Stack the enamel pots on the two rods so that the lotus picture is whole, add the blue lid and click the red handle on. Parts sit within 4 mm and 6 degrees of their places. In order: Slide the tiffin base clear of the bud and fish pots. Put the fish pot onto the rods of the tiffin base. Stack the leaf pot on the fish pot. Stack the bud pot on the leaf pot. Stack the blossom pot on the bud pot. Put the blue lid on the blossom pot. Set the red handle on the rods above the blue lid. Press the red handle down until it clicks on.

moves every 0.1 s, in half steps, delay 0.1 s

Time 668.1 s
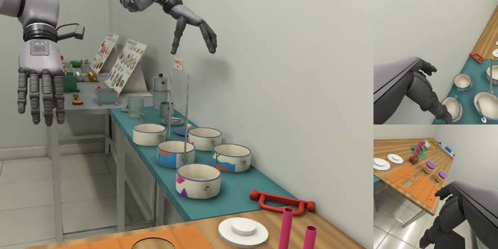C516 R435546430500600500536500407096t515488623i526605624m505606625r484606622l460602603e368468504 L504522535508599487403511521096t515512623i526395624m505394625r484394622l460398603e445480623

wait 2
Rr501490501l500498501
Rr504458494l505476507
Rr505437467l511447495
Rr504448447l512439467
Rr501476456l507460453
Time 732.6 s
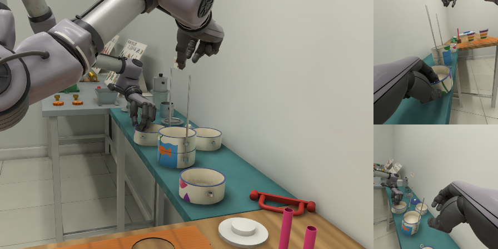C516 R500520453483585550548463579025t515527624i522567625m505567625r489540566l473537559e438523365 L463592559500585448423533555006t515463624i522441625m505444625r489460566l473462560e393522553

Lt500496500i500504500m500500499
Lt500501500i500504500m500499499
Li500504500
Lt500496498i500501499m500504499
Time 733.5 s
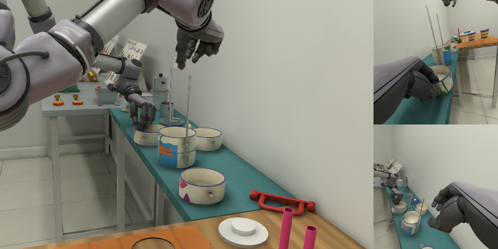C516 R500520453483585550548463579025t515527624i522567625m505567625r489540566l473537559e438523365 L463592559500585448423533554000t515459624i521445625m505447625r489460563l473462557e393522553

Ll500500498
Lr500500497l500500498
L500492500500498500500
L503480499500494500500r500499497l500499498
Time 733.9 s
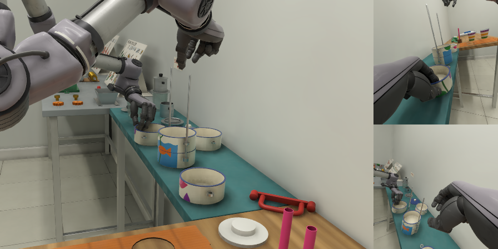C516 R500520453483585550548463579025t515527624i522567625m505567625r489540566l473537559e438523365 L463592559500585448423533554000t515459624i521445625m505447625r489460560l473462555e393522553

L509458493499486497500
L519432488499476497500
L526412480498468496500i499509496m500508495r500499499l500499498
L536404475499466495500
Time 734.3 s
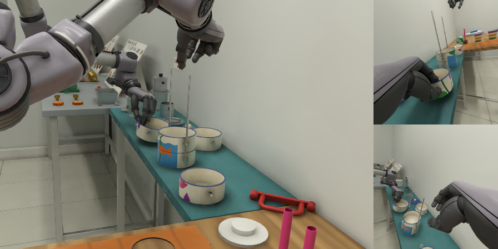C516 R500520453483585550548463579025t515527624i522567625m505567625r489540566l473537559e439523365 L465584558506585448418533546000t515459624i521445625m505447625r488459557l473461553e382523553

L543404467497466493500
L548404463497464493500
L549408462497464493500
L550410460499464495500
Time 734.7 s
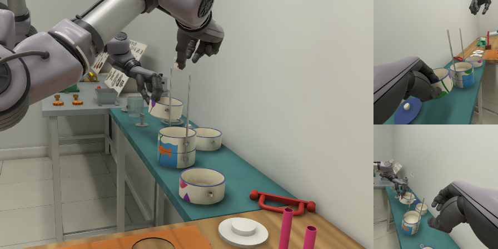C516 R500520453483585550548463579025t515527624i522567625m505567625r489540566l473537559e438523365 L475561551523584452409537521000t515459624i521445625m505447625r488458557l472461551e368524549

L551410458499468495500
L550410455499474495500
L548410454498480496500
L545410452
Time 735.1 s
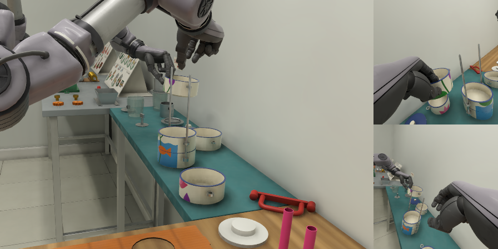C516 R500520453483585550548463579025t515527624i522567625m505567625r489540566l473537559e438523365 L485544544535583457408540502000t515459624i521445625m505448625r488458557l472461551e371529538

L539412451501496498500
L533416452
L523430458
L516450470
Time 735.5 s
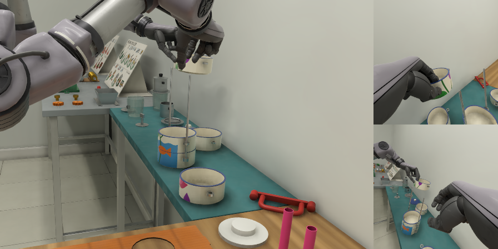C516 R500520453483585550548463579025t515527624i522567625m505567625r489540566l473537559e438523365 L493526533538583459409541497000t515459624i521445625m505448625r488458557l472461551e388534523

L508472484
hold
L501498498
hold
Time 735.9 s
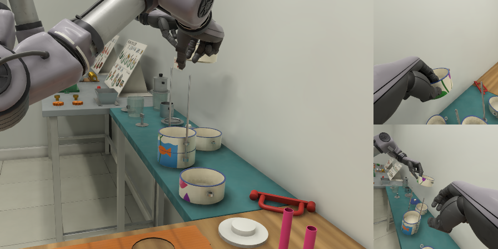C516 R500520453483585550548463579025t515527624i522567625m505567625r489540566l473537559e438523365 L495519529538583459409541497000t515459624i521445625m505448625r488458557l472461551e396533516

hold
hold
B499500500
Lt501486495m500509495r500499499l500499499 B492495500
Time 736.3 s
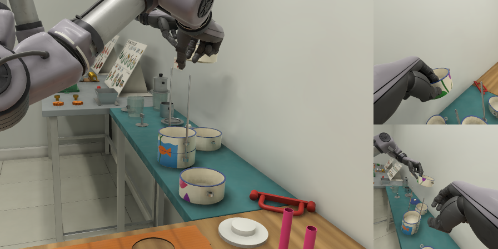C516 R500520453483585550548463579025t515527624i522567625m505567625r489540566l473537559e438523365 L495519529538583459409541498000t515459624i521445625m505448625r488458557l472461551e396533516

B480485500
L496502495 B469476500
L495502492498500499500 B462471500
L498500499 B462472500
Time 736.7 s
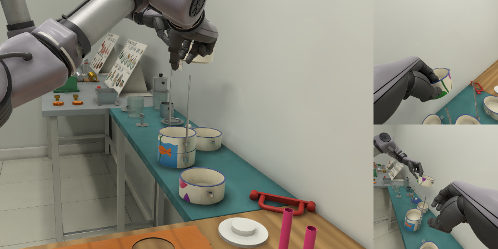C516 R495520446483585550548463579025t515527624i522567625m505567625r489540566l473537559e434523357 L491519521538583459409540498000t515459624i521445625m505448625r488457556l472460550e391533509

B469477501
B482486500
hold
hold
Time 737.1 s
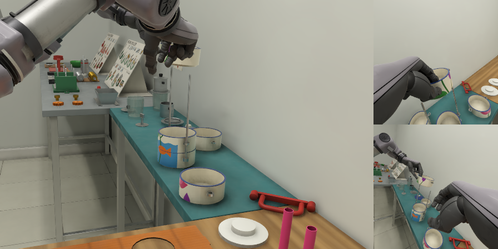C516 R486520431483585550548463579025t515527624i522567625m505567625r489540566l473537559e425523343 L481519506538583458409541497000t515459624i521445625m505448625r488457556l472460550e382533495

hold
hold
hold
hold
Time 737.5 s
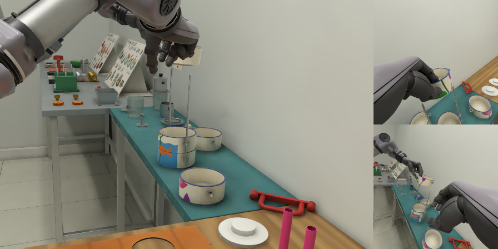C516 R487520432483585550548463579025t515527624i522567625m505567625r489540566l473537559e425523343 L482519508538583458409541497000t515459624i521445625m505448625r488457556l472460550e382533495

L500506500500502496500
L500514500500504493500
L500530500501506491500
L500540500501508491500
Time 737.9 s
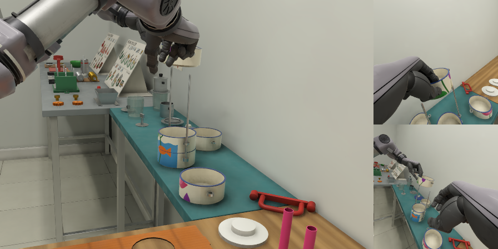C516 R487520432483585550548463579025t515527624i522567625m505567625r489540566l473537559e425523343 L482521508540581458410544499000t515459624i521445625m505448625r488457556l472460550e379534497

L500548500
L499548502499502497500
L500540500499500497500
L500530500
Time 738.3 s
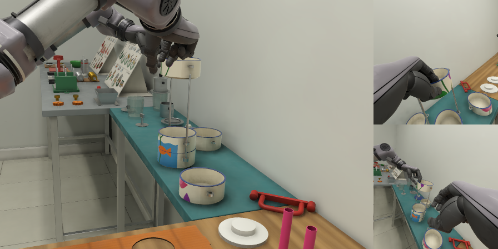C516 R487520432483585550548463579025t515527624i522567625m505567625r489540566l473537559e425523343 L482530507541580456411546502000t515459624i521445625m505448625r488457556l472460550e374534497

L500526500
L500526500
L500522500
L500516500
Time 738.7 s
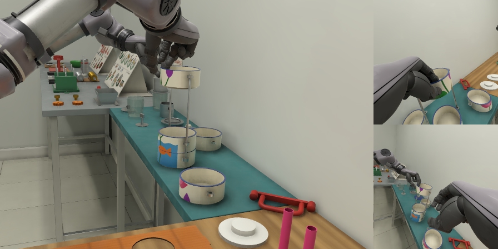C516 R487520432483585550548463579025t515527624i522567625m505567625r489540566l473537559e425523343 L482536507541580456412547502000t515459624i521445625m505448625r488457556l472460550e372534497

L500508500
hold
hold
hold
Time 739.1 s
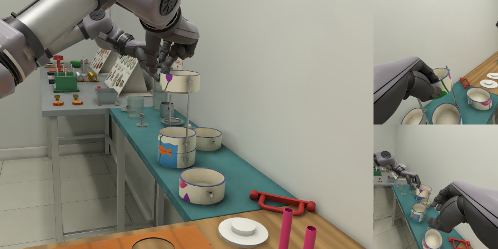C516 R487520432483585550548463579025t515527624i522567625m505567625r489540566l473537559e425523343 L482538507542580456412547502000t515459624i521445625m505448625r488457556l472460550e371534496

hold
hold
L501498498t500486495i499508497
hold
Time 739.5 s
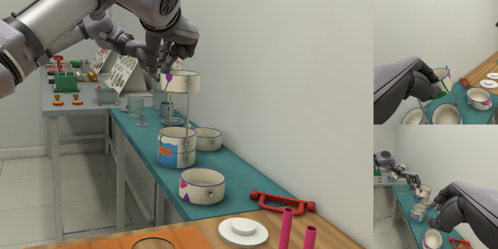C516 R487520432483585550548463579025t515527624i522567625m505567625r489540566l473537559e425523343 L482538507542580456412547502000t515459624i521445625m505448625r488457556l472460550e372534496

hold
hold
L502512501
L500526500
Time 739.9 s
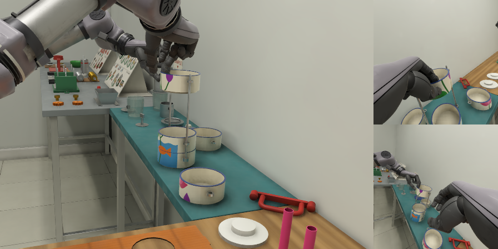C516 R487520432483585550548463579025t515527624i522567625m505567625r489540566l473537559e425523343 L482538507542580456412547502000t515459624i521444625m505448625r488457556l472460550e372534496

L499546502
L499564502
L499578502
L500582500
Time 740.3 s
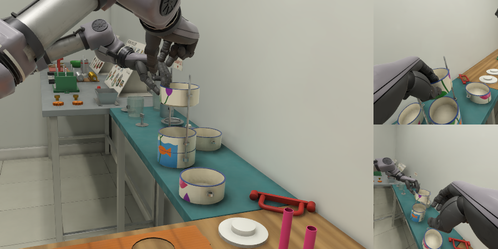C516 R487520432483585550548463579025t515527624i522567625m505567625r489540566l473537559e425523343 L482552507542580456412547502000t515459624i521444625m505448625r488457556l472460550e369534495

L499578502
L499568502501502498500
L499554502i499509497m500510494
L502534501500500500500
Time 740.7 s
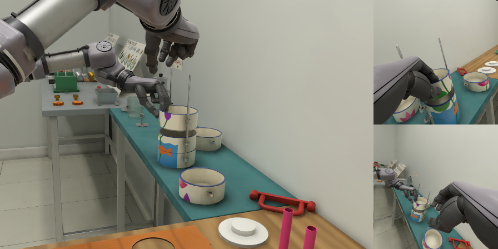C516 R487520432483585550548463579025t515527624i522567625m505567625r489540566l473537559e425523343 L482566507542580456412548503000t515459624i521444625m505448625r488457556l472460550e369534496

L502520501
L500510500
hold
hold
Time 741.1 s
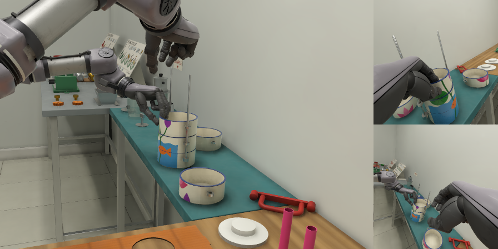C516 R487520432483585550548463579025t515527624i522567625m505567625r489540566l473537559e425523343 L482570508542580456412547503000t515459624i521444625m505448624r488457556l472460550e369534496

Lt500489496i499507497m500507496
Lt500496499i500502499m500503499
Lt500501500i500499500m500499500
hold
Lt500501500m500499499
Lt500501500i500499500
Lt500503500i500497500m500497500
Lt500507500i501494500m500493500r500501503l500501503
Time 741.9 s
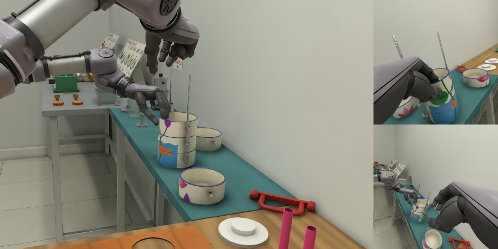C516 R487520432483585550548463579025t515527624i522567625m505567625r489540566l473537559e425523343 L482570508542580456412547503003t515462624i521442626m505445624r488457556l472460550e369534496

Li500496500r500501505l501502505
Lt500504500i500498500r500501505l501503506
R500502500 Lm500498501r500501505l500502505
R502516504500504500500 L500492500t500504500i500497500m500496501r500501505l500500504
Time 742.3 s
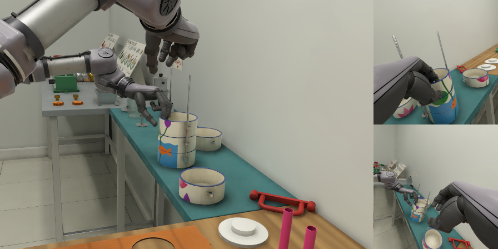C516 R487520432483585550548463579025t515527624i522567625m505567625r489540566l473537559e425523343 L482570508542580456412547503014t515468624i522438626m505439625r488458560l473462555e369534496

R507534509500508500500 L500480500t500505500i500495499m500495500r500501504l500500503
R513560517499512502500 L497462501i500496500m500495500r500501503
R520582521499518502500 L494446499
R522598525501522503500 L484432495499504502500t500501500
